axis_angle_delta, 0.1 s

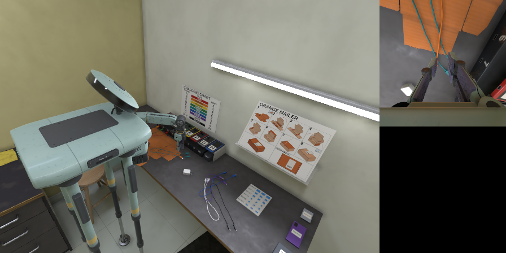R 633 59 836, 1 -1 -100, 97 25 0, 24. Base. Camera -204 -777 1808, 63 56 -55, 70 -71 8

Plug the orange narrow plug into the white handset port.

position: -1.0 -3.5 0.0; rotation: 0.02 0.05 -1.00 9.4
base: 0.0 0.0 0.0
